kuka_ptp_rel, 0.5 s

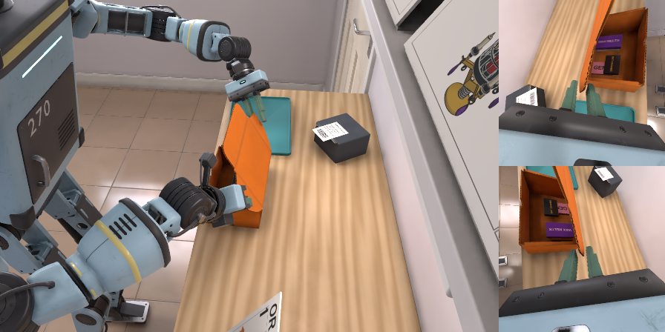R joints 71 47 -67 103 77 -45 -51, 536 -119 136, 40 64 -66, 86 -2 50, 18. L joints 63 52 -56 98 90 -49 -70, 545 196 134, 39 -66 -64, -87 -3 -49, 18. Torso joints 500. Base. Camera 613 -734 811, -7 74 -67, 99 10 0

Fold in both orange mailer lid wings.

R: PTP_REL {A1 -0.30, A2 -1.41, A3 -0.38, A4 -1.40, A5 -0.71, A6 0.42, A7 -0.14}
R: GRIP(0.0)
L: PTP_REL {A1 0.00, A2 -1.56, A3 -0.40, A4 -1.44, A5 -0.58, A6 0.28, A7 -0.05}
L: GRIP(0.0)
